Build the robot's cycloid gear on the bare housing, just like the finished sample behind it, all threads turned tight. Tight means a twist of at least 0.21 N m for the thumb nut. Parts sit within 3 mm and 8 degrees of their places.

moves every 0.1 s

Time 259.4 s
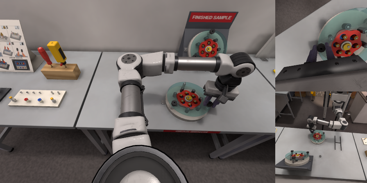C550 R583622332500600499407500537027e494573339 E503550

R499500498500560499500
R499500498500560500500
R499500498499560500500e500507501
R499500498499557500510
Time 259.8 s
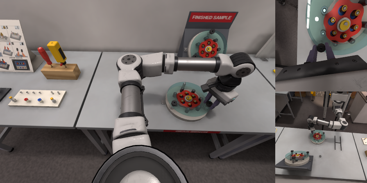C550 R583623332500600500465500594027e494574339 E503550

R499500498499538500509
hold
hold
hold
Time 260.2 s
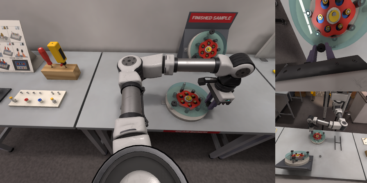C550 R583623332500600499497501600027e494575339 E503550

hold
hold
hold
hold
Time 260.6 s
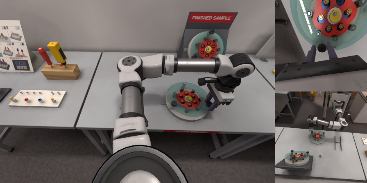C550 R583623332500600499497501600036e494575339 E503550

hold
R500500500500477500500
R500500500500454500500
R500500500500442501500
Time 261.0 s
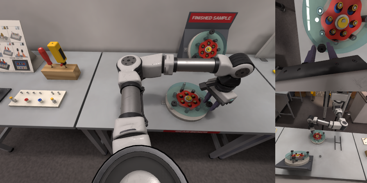C550 R583623332500600499458501591036e494575339 E503550

R500500500500441501500e501498500
R500500500500440501500
R500500500500440500500
R500500500500441500500
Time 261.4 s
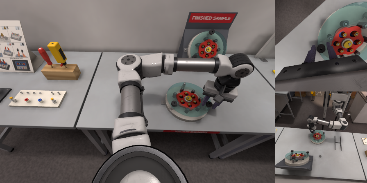C550 R583623332501600499404501530036e494574339 E503550

R500500500500441501500e500499500
R500500500500441501500
R500500500500441501500
R500500500500441500500
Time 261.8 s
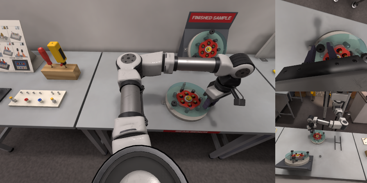C550 R583623332500600499414500450036e494572339 E503550

R500500500500440500500
R500500500500440500500e499499500
R500500500500441501500
R500500500500441501500
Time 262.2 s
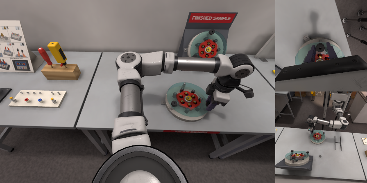C550 R583623332500600500480500402036e493571339 E503550

R500500500500441501500
R500500500500440500500
R500500500500441500500
R500500500500441500500e499499500
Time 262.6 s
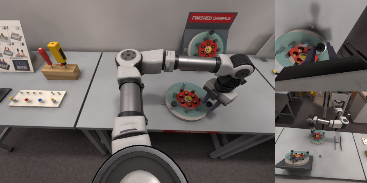C550 R583623332500600500559500419036e493569339 E503550

R500500500500441501500
R500500500500440501500
R500500500500440500500
R500500500500441500500
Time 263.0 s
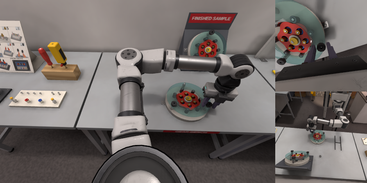C550 R583624332500600500600500490036e493568338 E503550

R500500500500441501500
R501500500500441501500
R500499500500441500500e500495499
R500499500500440500500
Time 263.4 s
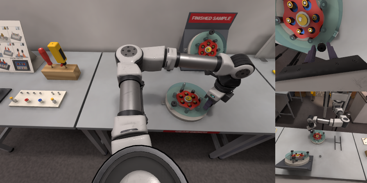C550 R583623332500600500575500567036e493564338 E503550

R500500500500444500500
R500500500500464501500
hold
R500500500500497500500
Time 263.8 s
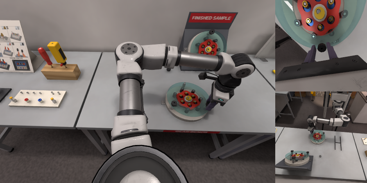C550 R583623332499600499540501592036e494562338 E503550

R500500500500500500464
hold
hold
hold
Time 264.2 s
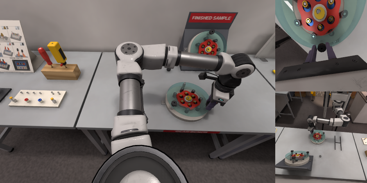C550 R583623332500600500540500592027e493562338 E503550

hold
R499500498499500500500
hold
hold
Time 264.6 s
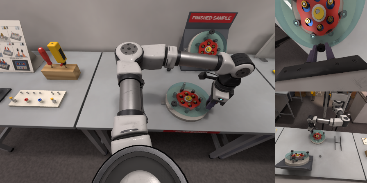C550 R583623332500600499540501592026e493562338 E503550

R499500498500523500500
R499500498500547500500
R499500498500559500500e501509501
R499500498500560500500
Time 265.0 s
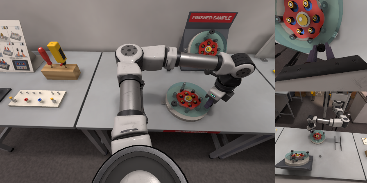C550 R583623332500600500579500561026e493564338 E503550

R499500498499560500500
R499500498499560500500
R499500499500560499500
R499500499500561499500
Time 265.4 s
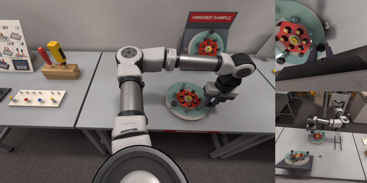C550 R583623332500600500596500472025e494566338 E503550

R499500499500561499500
R499500499499560499500e498510501
R499500499499560500500
R499500498499560500500
